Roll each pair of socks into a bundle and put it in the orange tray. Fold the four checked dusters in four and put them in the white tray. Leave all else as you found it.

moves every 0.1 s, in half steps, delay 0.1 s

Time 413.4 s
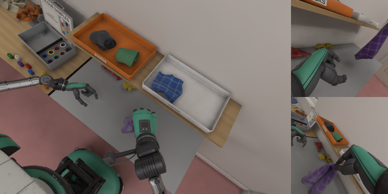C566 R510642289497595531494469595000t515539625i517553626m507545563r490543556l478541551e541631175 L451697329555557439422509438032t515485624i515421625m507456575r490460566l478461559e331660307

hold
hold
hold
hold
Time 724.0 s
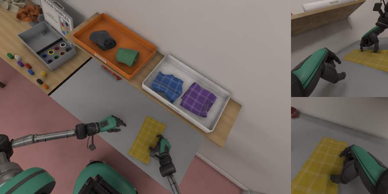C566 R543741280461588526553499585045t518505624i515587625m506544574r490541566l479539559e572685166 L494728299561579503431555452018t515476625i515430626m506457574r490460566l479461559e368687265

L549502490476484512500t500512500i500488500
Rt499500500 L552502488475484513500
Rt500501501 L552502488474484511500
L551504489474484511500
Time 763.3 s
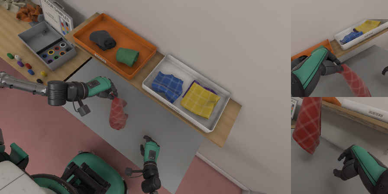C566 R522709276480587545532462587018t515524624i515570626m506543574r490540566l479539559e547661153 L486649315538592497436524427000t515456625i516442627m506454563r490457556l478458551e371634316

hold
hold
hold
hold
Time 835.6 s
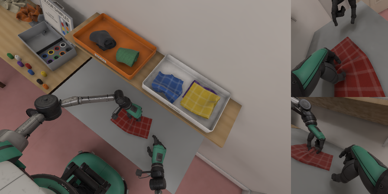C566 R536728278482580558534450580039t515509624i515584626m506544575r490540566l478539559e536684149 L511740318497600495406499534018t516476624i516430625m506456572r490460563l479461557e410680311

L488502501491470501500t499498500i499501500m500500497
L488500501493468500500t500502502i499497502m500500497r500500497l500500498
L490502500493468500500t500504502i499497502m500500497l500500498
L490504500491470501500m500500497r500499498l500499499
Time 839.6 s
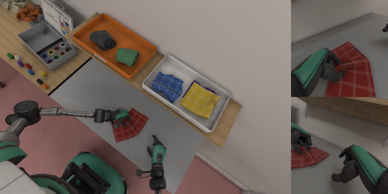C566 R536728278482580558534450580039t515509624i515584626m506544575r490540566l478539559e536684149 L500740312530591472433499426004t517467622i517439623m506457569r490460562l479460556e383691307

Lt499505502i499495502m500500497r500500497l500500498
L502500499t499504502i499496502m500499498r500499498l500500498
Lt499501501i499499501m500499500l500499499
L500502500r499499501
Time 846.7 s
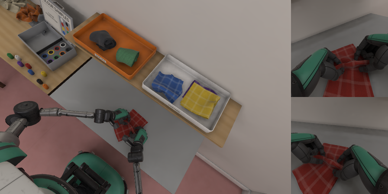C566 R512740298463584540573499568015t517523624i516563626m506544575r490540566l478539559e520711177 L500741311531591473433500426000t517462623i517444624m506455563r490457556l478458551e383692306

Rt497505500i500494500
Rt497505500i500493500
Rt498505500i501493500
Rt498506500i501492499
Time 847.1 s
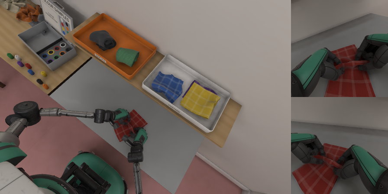C566 R512740298463584540573499568008t517527625i516557626m506544575r490540566l478539559e520711177 L500741311531591473433500426000t517462623i517444624m506455563r490457556l478458551e383692306

R502510499t498506500i501492498
Rt497506499
R501510502t496507499
Rt497508498i501494498m500500499r500500499
Rt498518494i503483493m500500497r500500497l501500498
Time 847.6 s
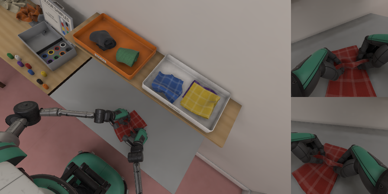C566 R511741297463584540573500569000t519532625i517550625m506544575r490540566l478539559e520711177 L500741311531591473433500426000t517462623i517444624m506455563r490457556l478458551e383692306

Rt499528488i505473486
R500510500t500530487i506472484m500500497r500500497l501500497
Rt499530487i505472484m500500497r500500497
Rm500500497r500500497l500500498
Rm500500497r500500497l500500498
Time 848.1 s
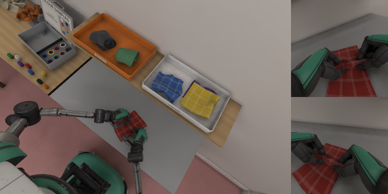C566 R511741298463584540573500569000t519534624i517549625m506544571r490540563l479539556e520711177 L500741311531591473433500426000t517462623i517444624m506455563r490457556l478458551e383692306

R502510499m500500497r500500497l500501498
Rm500500497l500501498
R500512500m500500497r500501497l500501498
Rm500500497l500501498
hold
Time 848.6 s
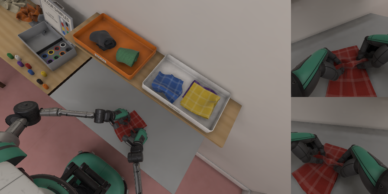C566 R511741297463584540573499568000t520534624i517549625m506544565r490540558l479541553e520711177 L500741311531591473433500426000t517462623i517444624m506455563r490457556l478458551e383692306

Rm500501498r499501499l500501499
hold
R502510499r500501499
Rr500502499
hold
hold
R500512500
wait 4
R503488501499498498500 L498488501502500499500
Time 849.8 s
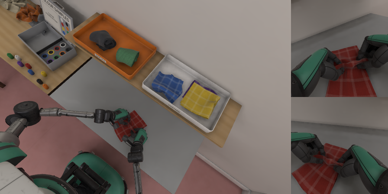C566 R511741297463584540573499568000t520534624i517549625m506545563r490543556l478542551e520711177 L500741311531591473433500426000t517462623i517444624m506455563r490457556l478458551e383692306

R504464502500494493500 L497464499505500497500
R505436504502488489500t499527489i505474486 L498436497508500494500t501480492i503521491
R504420499501482484500i505475487 L496420491510498493500t499488496i501513495
R505412497502478482500i505474486 L495414486510496490500t499491498i501510497
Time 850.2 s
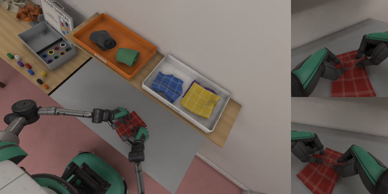C566 R512734298465585539570496572000t519534624i517549625m506545563r490543556l478542551e523709178 L500733311533591475433504426000t517462623i516444624m506455563r490457556l478458551e382690307

R508414494502476479500 L494418485509496489500e488482508
R510416493505478482500t500529488i506472485 L497418482510498490500t500487496i502514495e494480512
R511416488504482485500t499530487i506471484 L502418482510502493500t500489496i502513496
R511416485506488488500 L506418481509504496500t500488496i502513495
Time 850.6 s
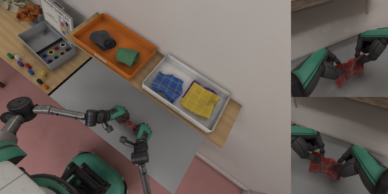C566 R514713296472589535554484583000t519534624i517549625m506545563r490543556l478542551e532702180 L499713308541590484436516425000t516462624i516443625m506455563r490457556l478458551e379687309

R512418482506494491500e531466496 L509418482509504496500t500489497i502512496
R510432483505496494500 L510432483509504496500t501486495i503515494
R508448487504496495500 L508448487508504497500t500488496i502513495
R507470493503498498500 L503472493t500486495i502516494
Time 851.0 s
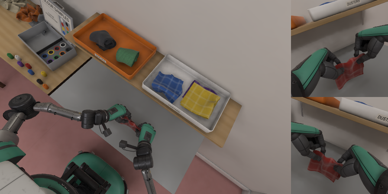C566 R516697293476590537548477585000t519534624i517549625m506545563r490543556l478542551e538696180 L501697304543590489434523428000t517461624i516443625m506455563r490457556l478458551e383683312

Lt500489496i502513495
R500500500 Lt500486495i503516494
Lt500483493i503519492
Lt501481492i504521491
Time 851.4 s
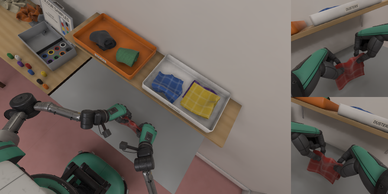C566 R517695292477589538547476585000t519535624i517549625m506545563r490543556l478542551e539694179 L502694303543590490434524429000t517461624i516443625m506455563r490457556l478458551e385682312

Lt501478490i504524489
Lt501476489i505526488
Lt502475488i506527486
Lt501477490i504525488
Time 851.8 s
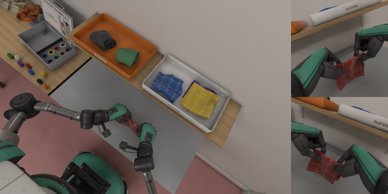C566 R517695292477589538548476585000t519535624i517549625m506545563r490543556l478542551e539694179 L502694303543590490434524429000t517461624i517443625m506455563r490457556l478458551e385682312

Lt501476489i505526487
Lt502475488i506527487
hold
hold
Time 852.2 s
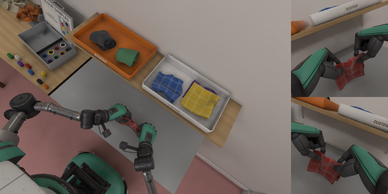C566 R517695292477589538548476585000t519535624i517549625m506545563r490543556l478542551e539694179 L502694303543589490434524429000t517461624i516443625m506455563r490457556l478458551e385682312

hold
hold
hold
hold
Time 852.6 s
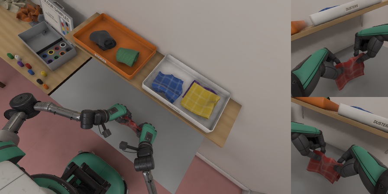C566 R517695293477589538548476585000t519535624i517549625m506545563r490543556l478542551e539694179 L502694303543589490434524429000t517460624i516443625m506455563r490457556l478458551e385682312

hold
hold
hold
hold
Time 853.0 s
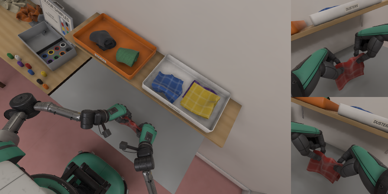C566 R517695293477589538548476585000t519535624i517549625m506545563r490543556l478542551e539694179 L502694303543589490434524429000t517460624i516443625m506455563r490457556l478458551e385682312

hold
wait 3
R506474498 L504474499
R510446498 L510446498501502502500
R514420495499498498500 L514424495e537464518
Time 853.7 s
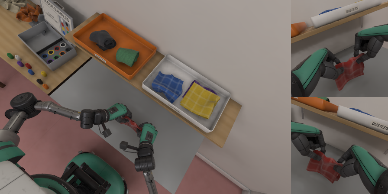C566 R517691292477589538548476585000t519535624i517549625m506545563r490543556l478542551e539694180 L502691303543589490434524429000t517460624i516443625m506455563r490457556l478458551e386682313

R515406494 L517410493t501477490i505525488
R518400495499498498500 L518402495t501480491i504523490
R518400495 L519402496501502502500t500487495i503516494
R518398497 L519402499t500489496i502514495
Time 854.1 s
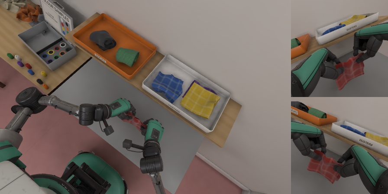C566 R521671291477590537546476585000t519535624i517549625m506545563r490543556l478542551e544687187 L506671302543590490433524430000t517461624i517443626m506455563r490457556l478458551e395674316

R517400500 L519402499e547444509
R519400504 L519402504t499489496
R522402507 L522402507
R525406512 L526406513
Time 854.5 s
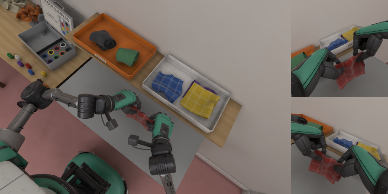C566 R525650292477590537546476586000t519535624i517549625m506545563r490543556l478542551e547676198 L511650302542590490432524430000t517461624i516443626m506455563r490457556l478458551e407662318

R528412519 L529414521
R530430526 L528430527t500487496i503515495
R527450528 L525450526t500484494i503518493
R516474516502500499500 L516474516t500481492i503520491
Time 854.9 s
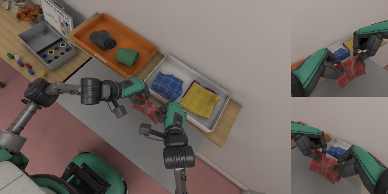C566 R531634295477590537546477586000t519535624i517549625m506545563r490543556l478542551e548664208 L516634306542590490432523430000t517461624i517443626m506455563r490457556l478458551e416651316

R505492504 L506492505t500478491i503523489
R500500500 Lt500480492i503521491
Lt499488496i501514495
Li502514495
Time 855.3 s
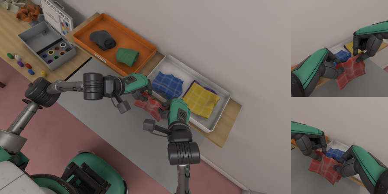C566 R533631298477590537546476586000t519535624i517549625m506545563r490543556l478542551e548661210 L518631308542590490432524430000t517461624i516443626m506455563r490457556l478458551e418648315

L498500501
hold
hold
hold
